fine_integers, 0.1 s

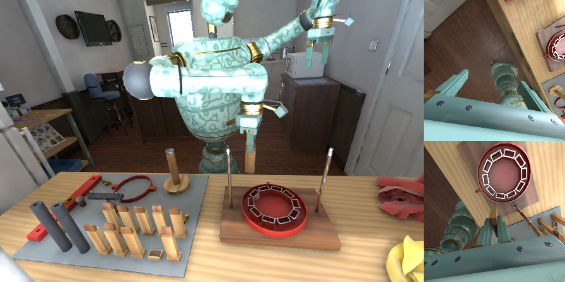R 451 -176 230, -1 -1 -100, 54 -84 0, 13. L 398 256 427, 0 0 -100, 0 -100 0, 110. Base. Camera 819 -569 543, -74 49 -47, 59 80 -9
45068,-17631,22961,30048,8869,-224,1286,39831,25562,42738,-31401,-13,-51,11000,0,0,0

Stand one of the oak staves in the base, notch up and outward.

49622,-13651,22012,30407,7974,-124,50,39830,25560,42733,-31414,-13,-43,11000,-5,1,2
